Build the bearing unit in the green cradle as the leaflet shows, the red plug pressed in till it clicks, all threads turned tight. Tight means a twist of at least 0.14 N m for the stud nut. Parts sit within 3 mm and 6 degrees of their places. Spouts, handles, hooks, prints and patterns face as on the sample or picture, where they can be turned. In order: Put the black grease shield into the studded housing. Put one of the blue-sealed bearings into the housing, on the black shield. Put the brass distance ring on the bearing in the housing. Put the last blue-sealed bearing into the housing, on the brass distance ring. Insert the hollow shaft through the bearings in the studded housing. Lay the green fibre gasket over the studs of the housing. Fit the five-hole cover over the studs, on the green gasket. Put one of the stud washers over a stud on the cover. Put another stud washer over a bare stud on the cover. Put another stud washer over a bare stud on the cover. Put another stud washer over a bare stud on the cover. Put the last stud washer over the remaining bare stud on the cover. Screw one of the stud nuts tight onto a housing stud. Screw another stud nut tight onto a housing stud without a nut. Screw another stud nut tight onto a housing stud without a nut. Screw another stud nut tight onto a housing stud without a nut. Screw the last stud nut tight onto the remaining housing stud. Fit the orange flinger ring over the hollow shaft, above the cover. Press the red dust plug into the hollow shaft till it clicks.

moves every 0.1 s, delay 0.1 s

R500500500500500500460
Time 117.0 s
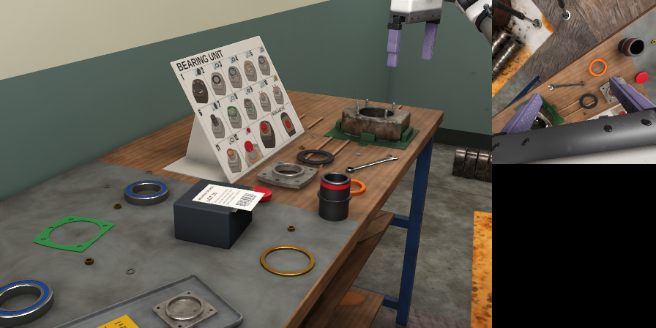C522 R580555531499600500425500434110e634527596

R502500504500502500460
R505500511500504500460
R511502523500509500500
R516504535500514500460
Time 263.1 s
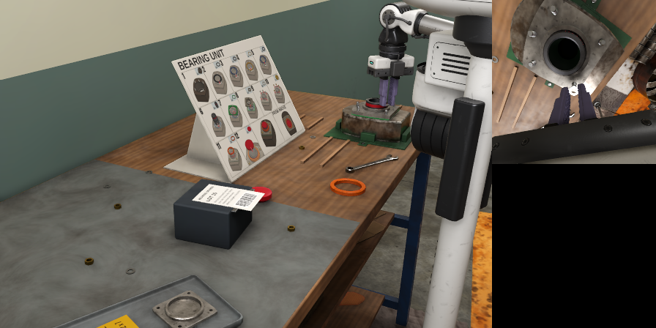C522 R592601607500600500596500527014e649557539

R500507500
R500506500
R500505500
R500504500
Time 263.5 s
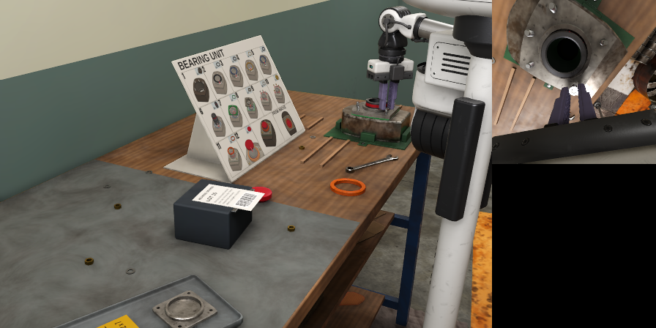C522 R592603607500600500596500527014e649558539

R500504500
R500504500
R500504500
R500503500
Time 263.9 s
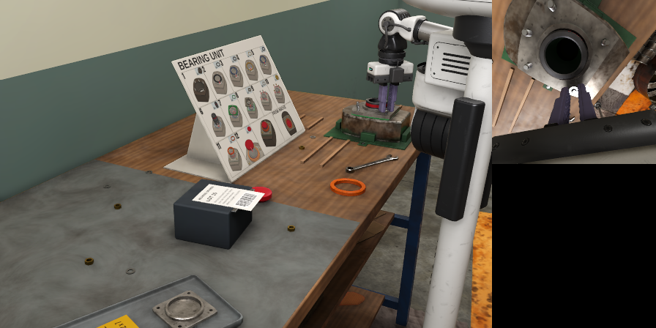C522 R592605607500600500596500527014e650559539

R500503500
R500503500
R500504500
R500504500
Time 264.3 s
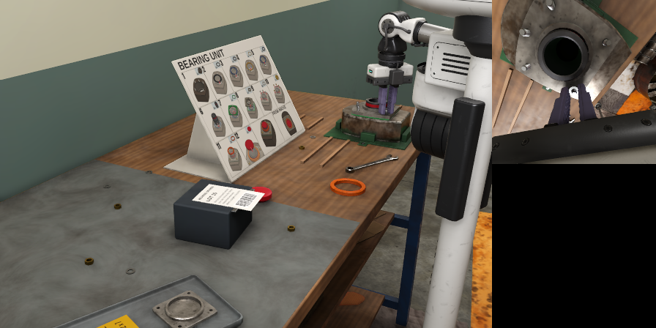C522 R592606607500600500596500527014e650560539

R500504500
R500504500
R500500500
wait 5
R500500500500500500510
R500500500500500500507
hold
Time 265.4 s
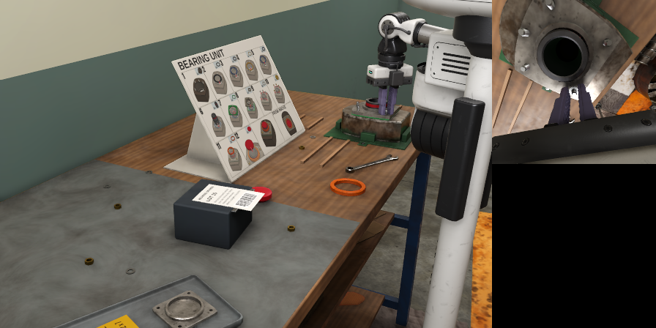C522 R592607607500600500596500527014e650560539

hold
hold
hold
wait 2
R500492500
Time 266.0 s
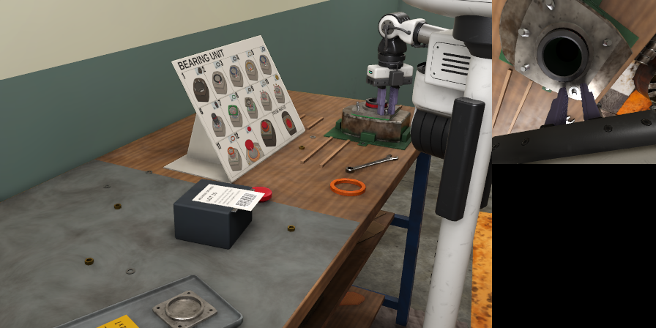C522 R592607607500600500596500527021e650560539

R499483500
R494477501501499500500
R486477502501498500505
R471482504500496500500
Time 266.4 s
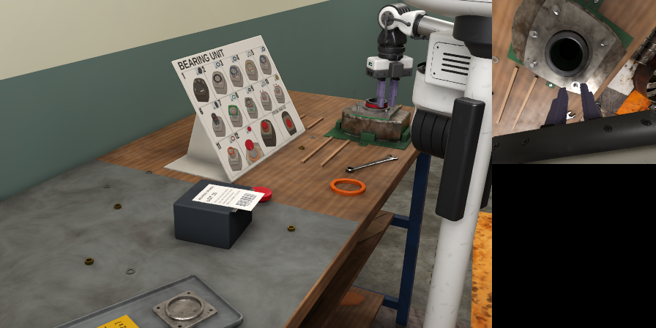C522 R590600607500600500596500528021e649557540

R457489505500495500500
R446496507500494500500
R443500508500493500500
R441504508500492500500
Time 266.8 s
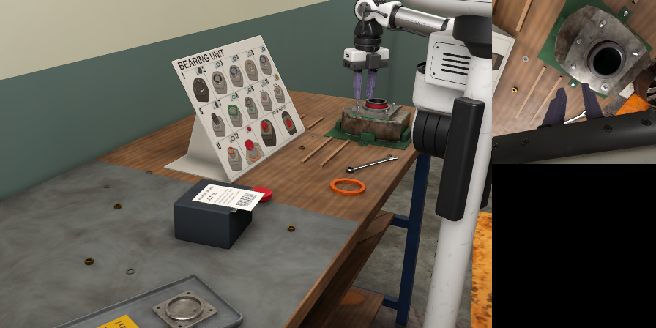C522 R573596610500600500594500534026e639554547

R442509508500492501500
R448520507500492501500
R456531506500492500500
R468543505501491500500
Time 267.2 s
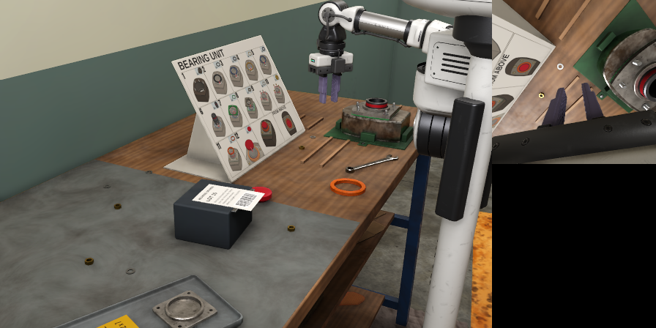C522 R551602612500600500589500545026e623555557

R479548503501492500500
R490541502500494501500
R496528501500496501500
R499514500
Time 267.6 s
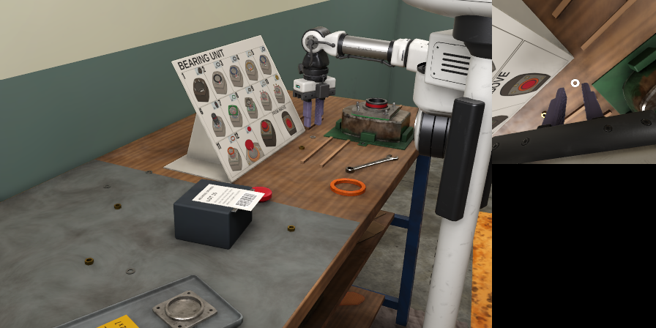C522 R543619614500600500585500553026e617563561

hold
hold
hold
R501501500
R501503500
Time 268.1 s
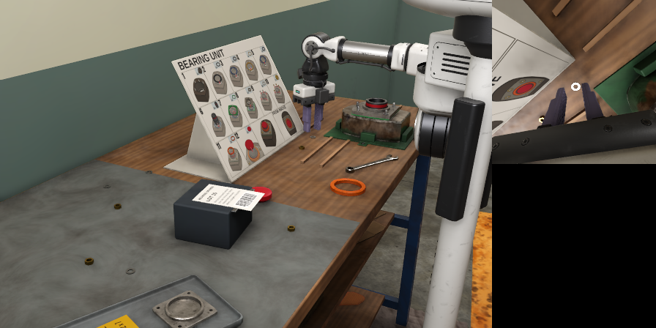C522 R543621613500600500584500554026e617565562

R501505500
R501506500
R502506500500500499500
R502506501
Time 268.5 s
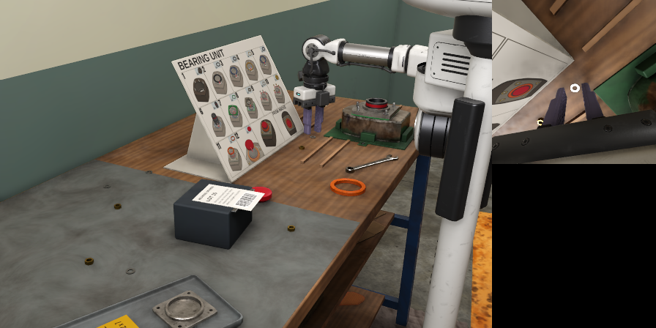C522 R543623613500600500584500554026e617566561

R501505501
R500504501
R500503500
R500502499
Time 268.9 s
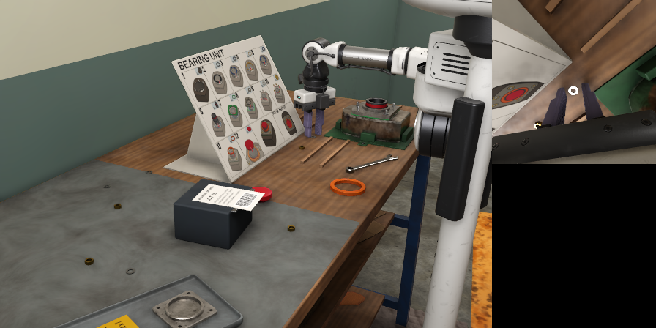C522 R544625614501600500584499554026e617567562

R500502499
R501502499
R501502499
R501502499
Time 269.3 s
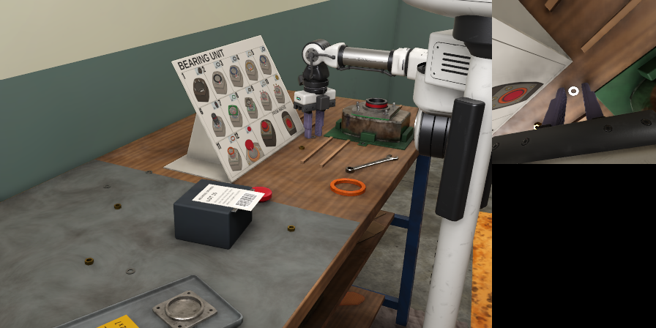C522 R544626613501600500584499554026e617567562

R500502499
R500503499
R500503499
R500500500
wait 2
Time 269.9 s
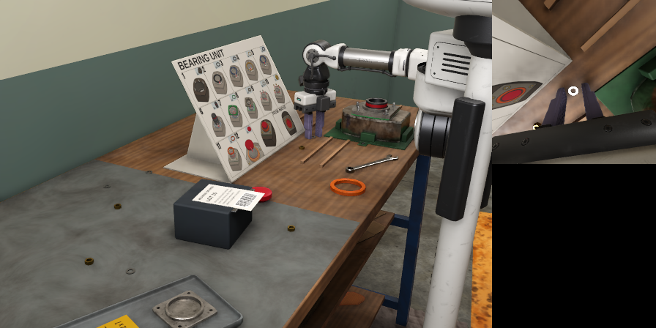C522 R544626613500600500584499554026e618567561

hold
hold
hold
R500501500
R500501500500500500485
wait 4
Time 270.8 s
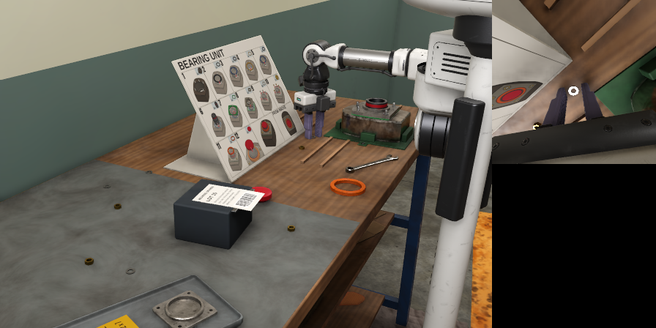C522 R544626613501600500584500554014e618567561

hold
hold
hold
R500493500
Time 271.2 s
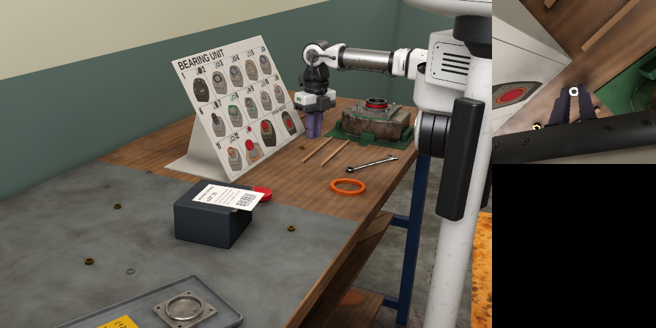C522 R544626613501600500584499554014e618567561

R500484500500498500500
R500471500501494500500
R500463500501489500500
R503460500500484500500
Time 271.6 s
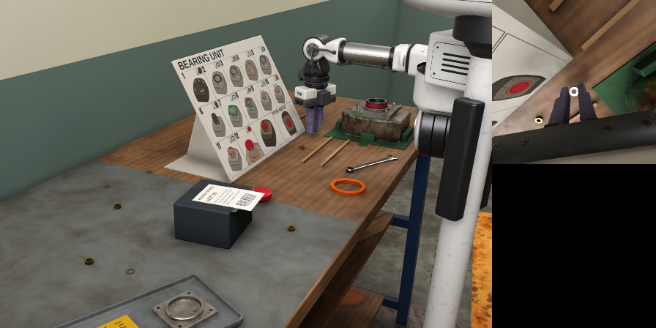C522 R544620613501600501582499557014e618564561

R506460501499481500500
R511465502499480500500
R516469503500480500500
R522475505500480500500
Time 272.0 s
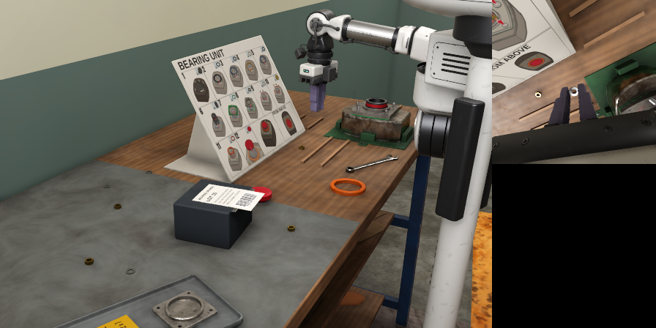C522 R546605613500600500566500575014e618557560

R527479506500480500500
R532485507500480500500
R537490508500480500500
R541495509500480500500
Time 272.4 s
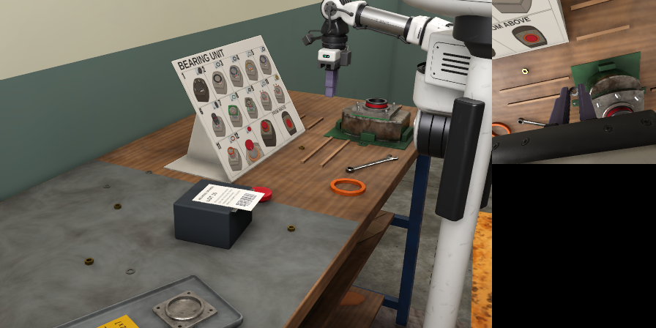C522 R556596616500600500542500591014e623554557

R544498509500480499500
R546500509500480499500e521493486
R546501510500480500500e520491485
R547500510500480500500
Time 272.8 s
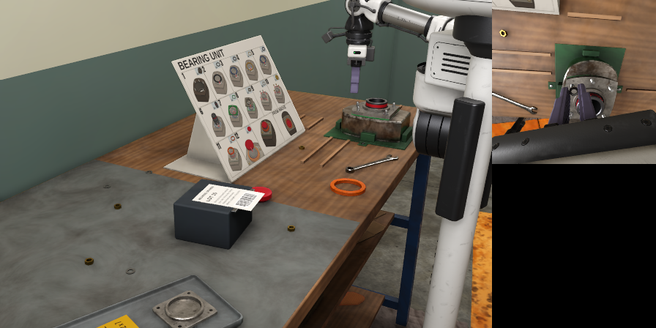C522 R576595620501600500512500599014e634552551

R546501510500480500500
R544502510501481500500
R541505509501482500500
R531507507500485499500
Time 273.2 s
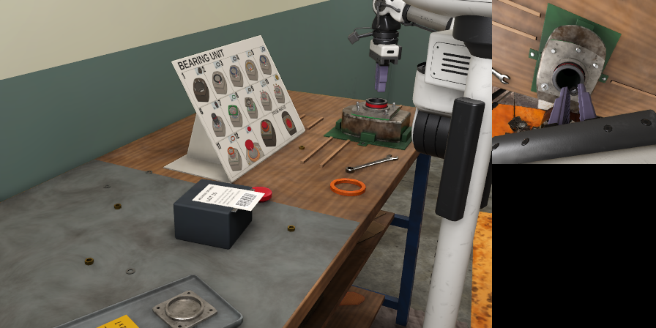C522 R594595624500600500485499599014e640554547

R520508505500490499500
R508505502
R503502500500499500500
hold
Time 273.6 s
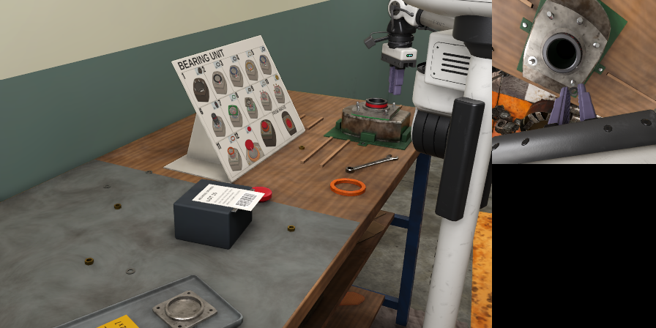C522 R601598625500600500474500596014e641555546

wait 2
R499501500
R499503499
R499505499
R500506499
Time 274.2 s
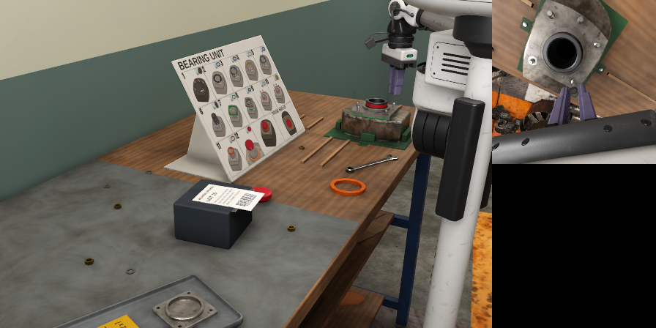C522 R601598625500600500474500596014e642555546

R500506500
R500507500
R500507500
R501506500
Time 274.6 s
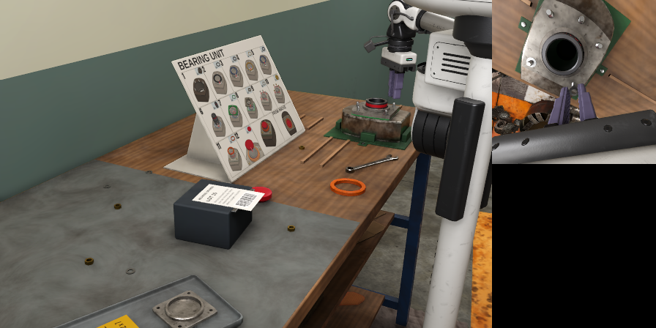C522 R601600625500600500474500596014e642557546

R501506500
R500506500
R499506500
R499505500
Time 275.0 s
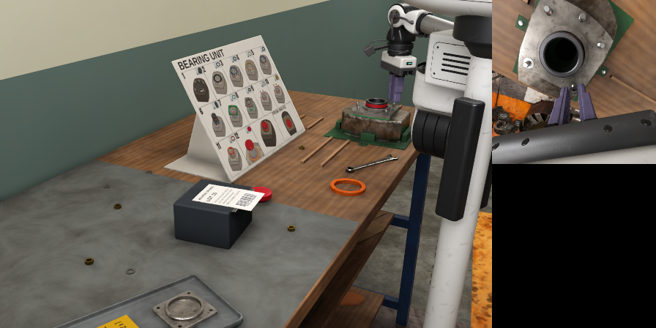C522 R601603625500600500474500596014e643558546

R500504500
R500504500
R500504500
R500504500
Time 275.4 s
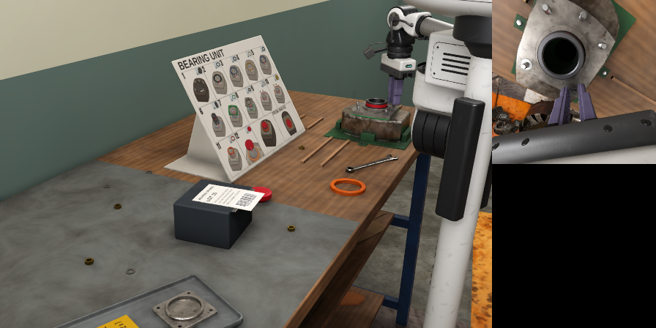C522 R601605625500600500474500596014e643559546

R500503500
R500503500
R500503500
R500504500
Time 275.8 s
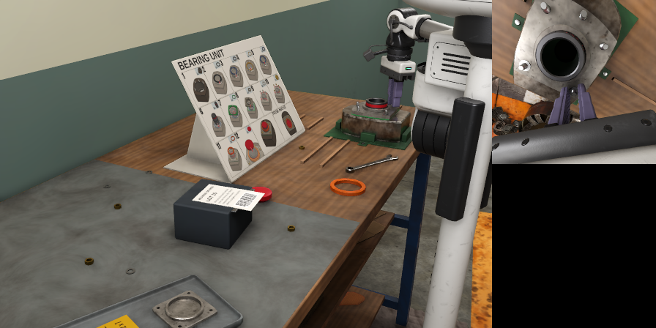C522 R601606625500600500474500596014e643560546

R500504500
R500504500
hold
R500500500
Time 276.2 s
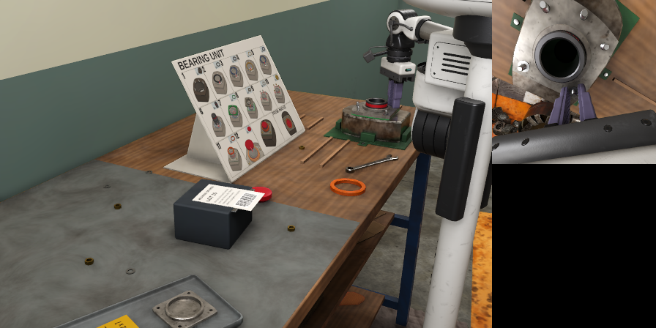C522 R601607625500600500474500596014e643560546

hold
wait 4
R500500500500500500507
hold
hold
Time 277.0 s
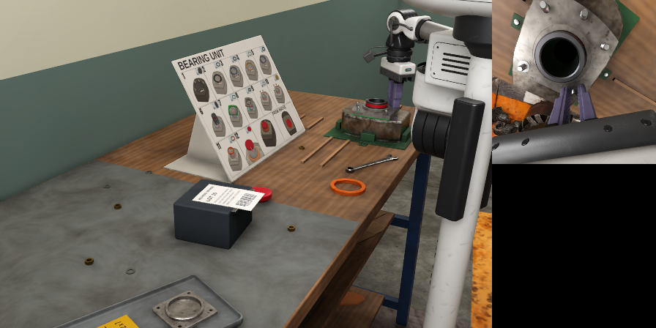C522 R601607625500600500474500596017e643560546

hold
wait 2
R500492500
R499484499
R495476494500498499500
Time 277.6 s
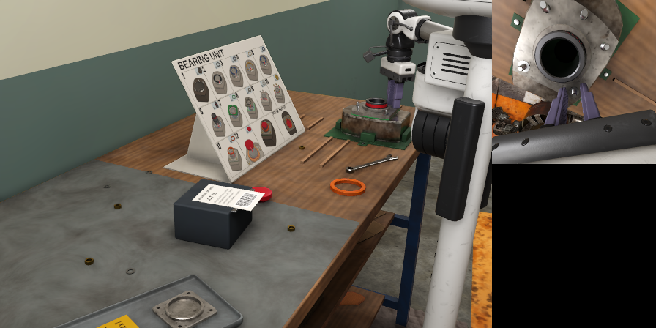C522 R601606625500600500474500596021e643559546

R488475487500497500505
R479475475500494500500
R471478465500492500500
R466482459500491500500
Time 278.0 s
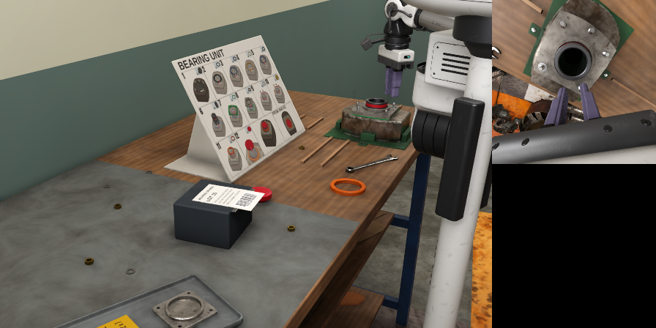C522 R597596620501600500470500595021e643554544

R464486456499491500500
R463491455499491500500
R462495454499490500500
R461498454499490500500
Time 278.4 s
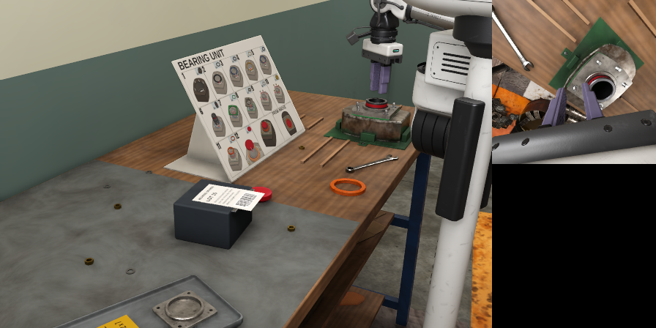C522 R583590603501600501458500591026e645551541

R461500454499491500500
R461500454499491500500
R462501454499491500500
R462501454499490500500
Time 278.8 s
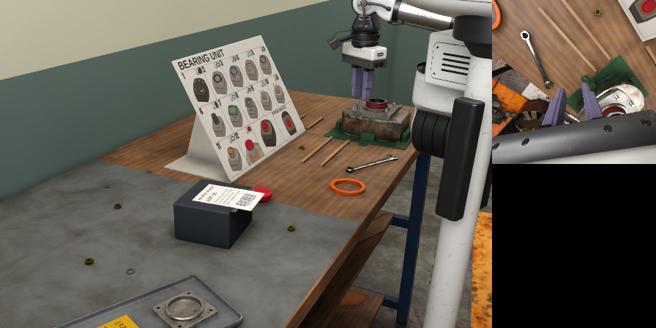C522 R567590585501600501446500584026e644549541

R462501454499490501500
R462500454499491501500
R462500455499491500500
R462501455499491500500
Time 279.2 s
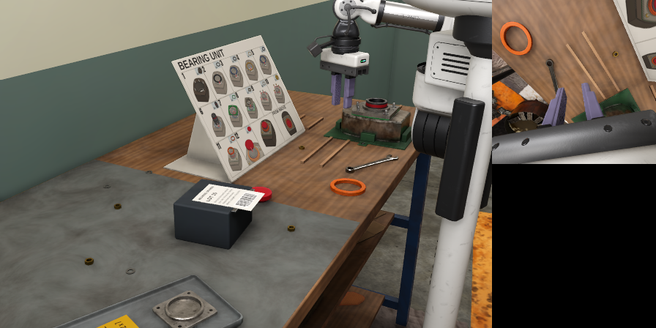C522 R552590566501600500436500577026e638546546

R462501455500491500500
R462500454500491500500
R462500455500491500500
R462500455499491501500
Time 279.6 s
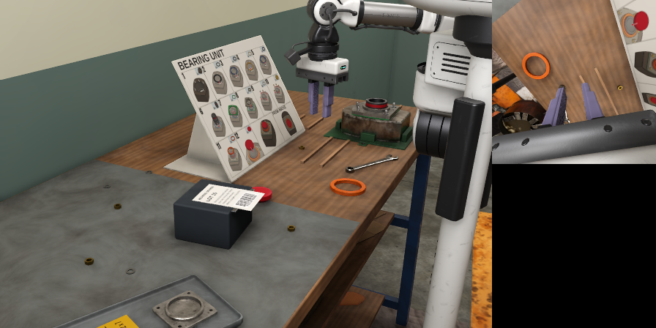C522 R537590548501600501426500568026e625542552

R462500455499490501500e452497517
R462500455499490500500e445504519
R462501455499491500500e442501514
R462501455500491500500e441496508
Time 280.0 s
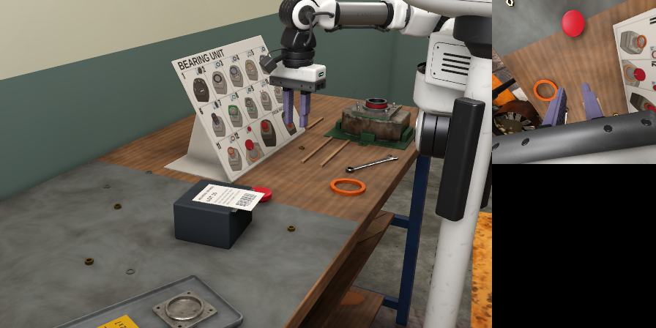C522 R520590528501600500417501556026e600540560

R463500455500491501500e436504506
R462500455500491501500e435506503
R462501455499491500500
R462502455500490500500
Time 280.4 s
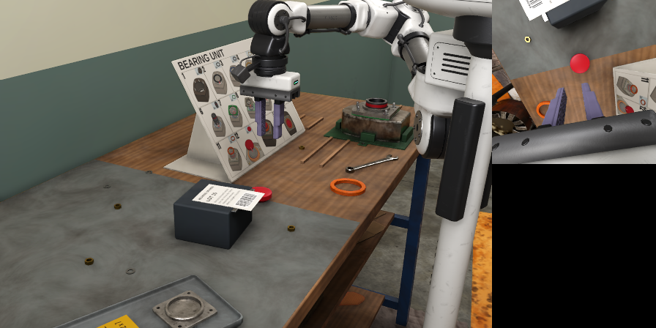C522 R506590511501600500412501547026e580540561

R462504455500490501500e438504487
R462507456500490501500e436515486
R462510456499491500500e439515482
R463513456499491500500
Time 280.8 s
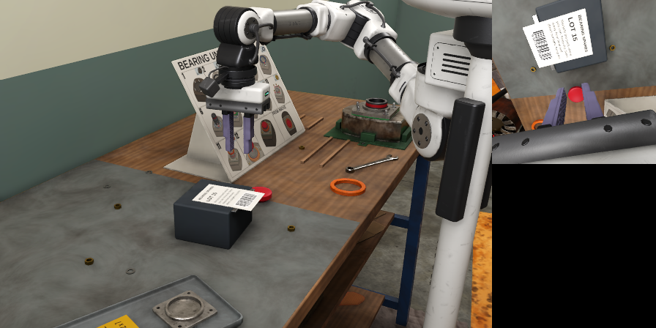C522 R491592493501600501406501534026e555541556

R464515456499490501500
R464518458500490501500
R464521459500490501500
R465524459500491501500
